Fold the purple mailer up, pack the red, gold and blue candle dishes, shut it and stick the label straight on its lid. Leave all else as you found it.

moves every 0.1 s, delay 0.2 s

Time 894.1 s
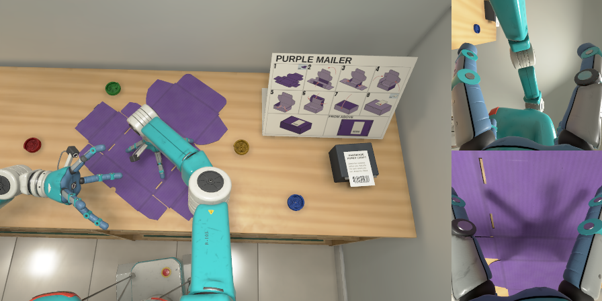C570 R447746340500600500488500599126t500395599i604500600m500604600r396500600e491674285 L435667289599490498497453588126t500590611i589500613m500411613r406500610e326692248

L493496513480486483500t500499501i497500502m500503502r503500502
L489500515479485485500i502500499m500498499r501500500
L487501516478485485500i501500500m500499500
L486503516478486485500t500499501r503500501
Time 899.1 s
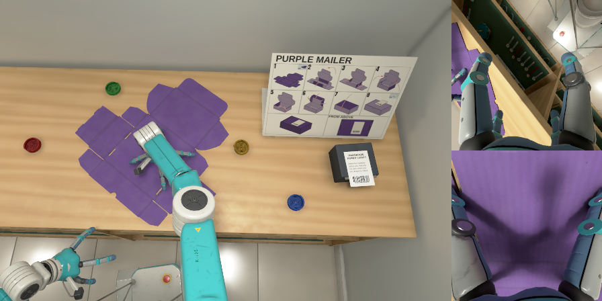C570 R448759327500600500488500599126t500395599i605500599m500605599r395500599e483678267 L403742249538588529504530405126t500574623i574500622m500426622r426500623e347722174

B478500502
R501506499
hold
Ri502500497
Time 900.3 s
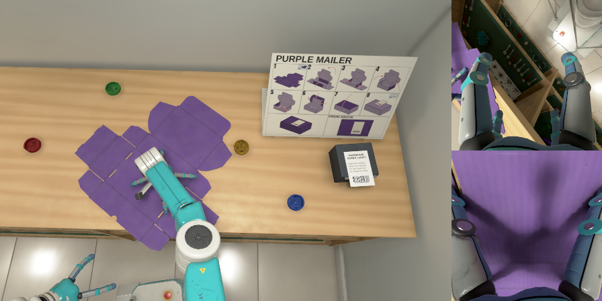C570 R450759314499600499488500599126t500395599i605500599m500605599r395500599e484678257 L405742237538588530504530405126t500574623i574500622m500426622r426500623e348721164

R494513494m500502498
R491513492500499500500
R489513490
R489513488500497500500
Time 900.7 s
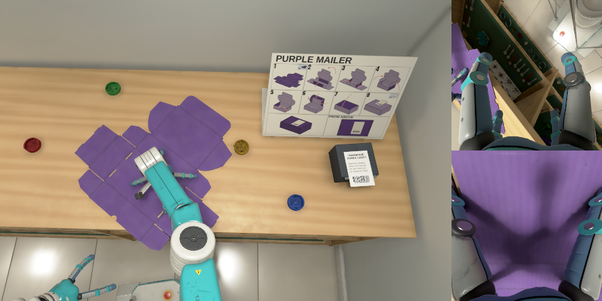C570 R449759315499600500488500599126t500395598i605500599m500605599r395500598e482678257 L405742237538588530504530405126t500574623i574500622m500426622r426500623e348721164

R489513487500496500500
R491513488500495500500
R491513489500493500500
R491513489500491500500m500503496
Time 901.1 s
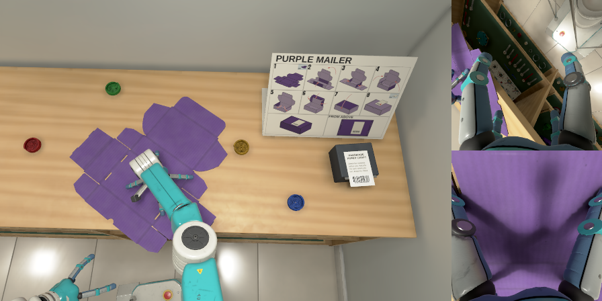C570 R445759313499600500484500599126t500395599i605500599m500605599r395500598e483679257 L405742237538588530504530405126t500574623i574500622m500426622r426500623e348721164

R491513489500489500500
R493513489500487500500r499500500
R494513490500486500500
R495513491500484500500
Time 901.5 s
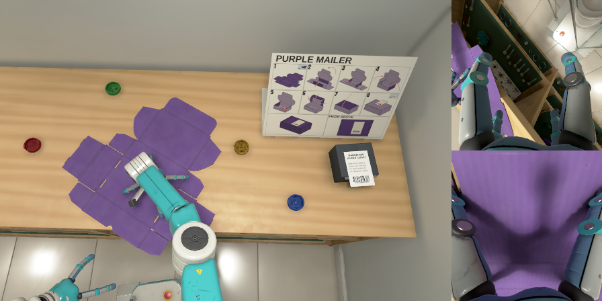C570 R442759310499600500473500596126t500395599i605500599m500605599r395500598e482679257 L405742237538588530504530405126t500574623i574500622m500426622r426500623e348721164

R494514491499482500500
R495514492499481500500
R496514492499479500500t500501502i501500499
R498514493499478500500
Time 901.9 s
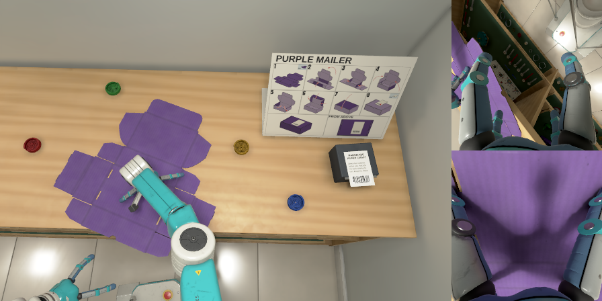C570 R440759308500600500455500589126t500395599i605500598m500605599r396500600e481679256 L405742236538588530504530405126t500574623i574500622m500426622r426500623e348721164

R499513493499478500500r498500498
R501513495500484500500
hold
hold
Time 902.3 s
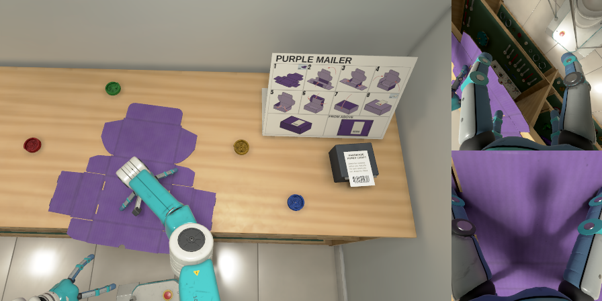C570 R438759307499600499435500576126t500395599i605500599m500605599r395500599e482679256 L405742236538588530504530405126t500574623i574500622m500426622r426500623e348721164

L491520504503502497500
L482540506505504493500
R502514496r498500497 L482547506506504492500
Rm500503496 L489546508507503494500
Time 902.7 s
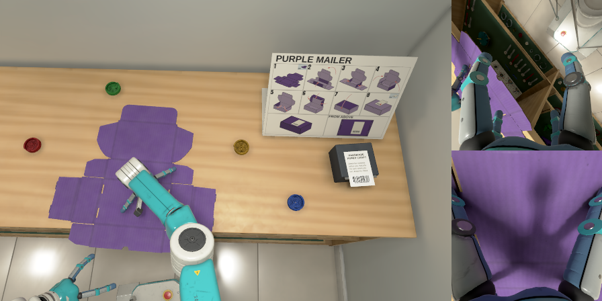C570 R438759307499600500434500575126t500395599i605500599m500605599r395500600e481679256 L402748237541586531503533406126t500574623i574500622m500426622r426500623e343721160

L496546509507501496500
L500543513508499498500
L502527525507498499500
L503506536504499500500
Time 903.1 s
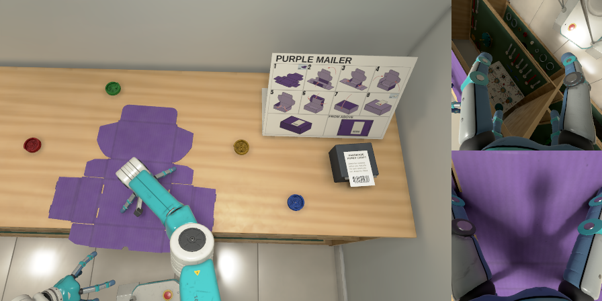C570 R438759307499600499434500575126t500395599i605500599m500605599r395500598e481679256 L399769241549578538503542409126t500574623i574500622m500426622r426500623e340720157

R503513497500495499500 L502475528499500502500
L501449515493501505500
L500436520486501508500
Rt500502502 L500435532481502510500
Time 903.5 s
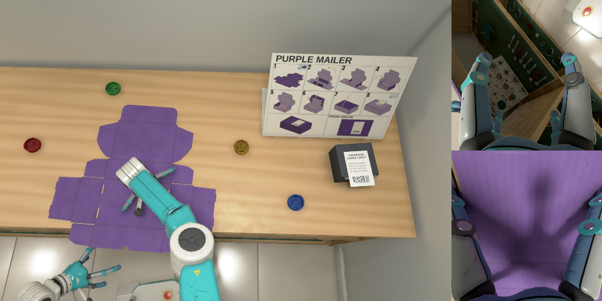C570 R438759307499600499434500575126t500395599i605500599m500605599r395500598e482680256 L399766251547578540503544410126t500574623i574500622m500428623r426500623e341720167

L501451539479503513500m500495498
L501469540479503515500m500490496
Rr499500499 L502485534482502514500m500483494
L501498525487501512500m500480492
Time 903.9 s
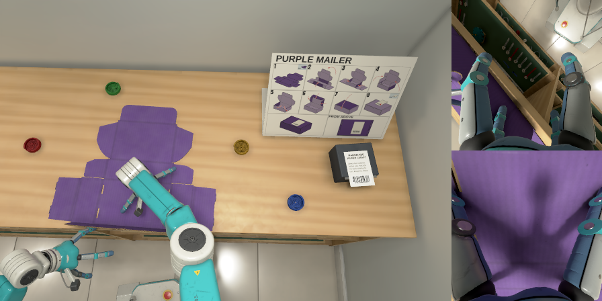C570 R438759307499600499434500575126t500395599i605500599m500605599r395500598e482679256 L399745263534593515495517402122t500574623i574500622m500439627r426500623e347714200

L500506515493501509500m500478491
Ri501500498 L500505507498500506500m500480491
L500483501m500479490
R502514496 L499461499500499500500m500478490e491491512
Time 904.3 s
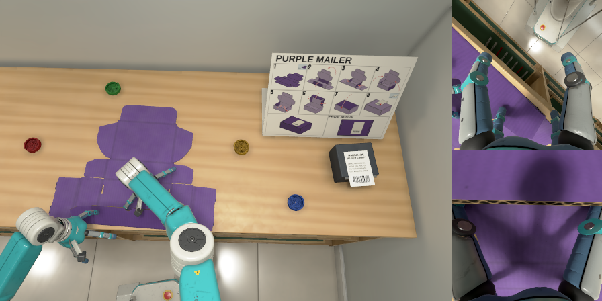C570 R438759307500600500434500575126t500395599i605500599m500605599r395500599e481679256 L400744271519598499491500400126t500574623i574500622m500434625r426500623e352707212

R503514492t500502503 L499459507502499495500m500484492e480486516
R503514487499495500500 L501471510505499490500m500502501e479490509
R504514479499494500500m500503496 L508484481504496492500m500511506e474500493
R506514469499494500500r499500498 L515494448502494497500m500513507e469505484
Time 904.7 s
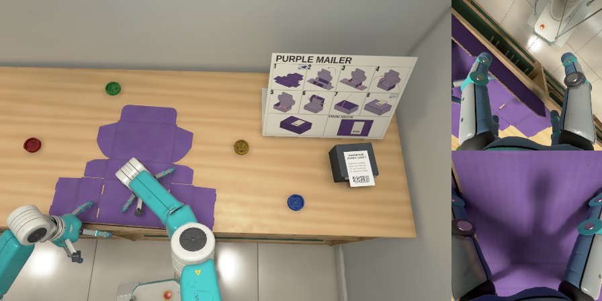C570 R438759307500600500433500574126t500395599i605500598m500605599r395500599e484680256 L399730272523597502493504400126t500574622i574500622m500412615r426500623e346703217

R508515460499494500500e533513495 L511499455500496499500m500508504e479503488
R508515458499494500500 L504500483
R507515470
hold
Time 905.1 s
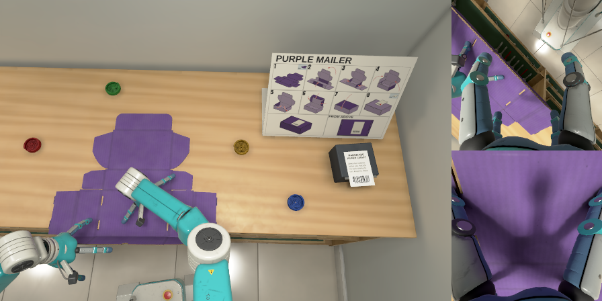C570 R439759296500600500428500569126t500395599i605500599m500605598r395500598e495682256 L404727258528596507499508400126t500574623i574500622m500425622r426500623e337705212

hold
Ri501500499m500502497
Rt500502502
hold
